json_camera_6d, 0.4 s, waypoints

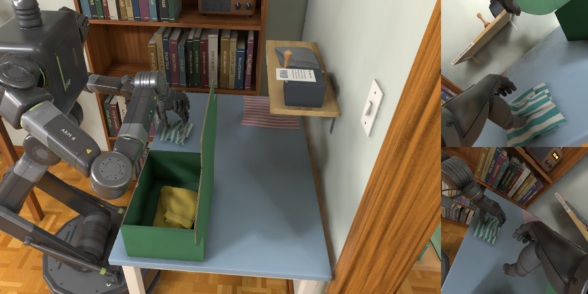R -168 -111 1211, 2 73 69, 40 -63 66, 65, tips 15 7 124, 21 87 125, 4 87 126, -13 87 121, -27 89 109. L -180 -97 1435, 40 76 52, -90 23 36, 65, tips 15 -7 125, 21 -87 126, 4 -87 126, -12 -87 122, -28 -90 109. Base. Camera 1623, 1 -78 -62
{"right": {"position": [-0.168, -0.111, 1.211], "rotation": [-0.916, -0.261, 0.304, 0.400, -0.634, 0.662], "gripper": 0.065, "thumb": [0.015, 0.007, 0.124], "index": [0.021, 0.087, 0.125], "middle": [0.004, 0.087, 0.126], "ring": [-0.013, 0.087, 0.121], "little": [-0.027, 0.089, 0.109]}, "left": {"position": [-0.180, -0.097, 1.435], "rotation": [-0.156, 0.614, -0.774, -0.902, 0.230, 0.365], "gripper": 0.065, "thumb": [0.015, -0.007, 0.125], "index": [0.021, -0.087, 0.126], "middle": [0.004, -0.087, 0.126], "ring": [-0.012, -0.087, 0.122], "little": [-0.028, -0.090, 0.109]}, "base": [0.000, 0.000, 0.000]}

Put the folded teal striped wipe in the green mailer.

{"right": {"position": [-0.168, -0.111, 1.212], "rotation": [-0.916, -0.262, 0.303, 0.400, -0.634, 0.662], "gripper": 0.066, "thumb": [0.014, 0.006, 0.125], "index": [0.021, 0.087, 0.125], "middle": [0.004, 0.087, 0.126], "ring": [-0.013, 0.087, 0.121], "little": [-0.027, 0.090, 0.109]}, "left": {"position": [-0.182, -0.098, 1.434], "rotation": [-0.156, 0.616, -0.772, -0.921, 0.192, 0.340], "gripper": 0.085, "thumb": [0.015, 0.003, 0.125], "index": [0.021, -0.096, 0.126], "middle": [0.004, -0.097, 0.126], "ring": [-0.012, -0.097, 0.122], "little": [-0.028, -0.098, 0.106]}, "base": [0.000, 0.000, 0.000]}
